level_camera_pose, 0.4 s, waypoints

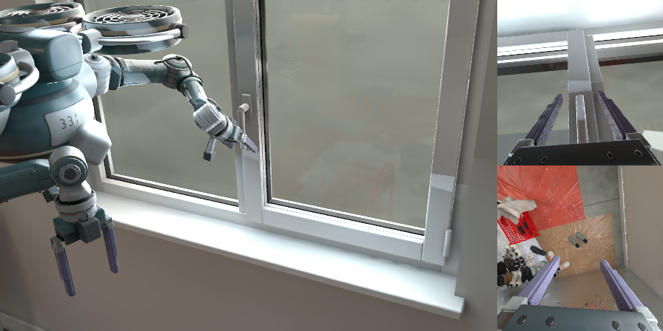R -322 602 814, 0 100 0, 71 0 70, 80. L -52 623 1442, 34 67 66, -89 0 46, 69. Camera 1829, -2 43 90, 100 5 0
R419651453500600500571500570080 L487656611534567566411500546069

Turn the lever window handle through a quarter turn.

R420651454 L489658614535567566412500547016
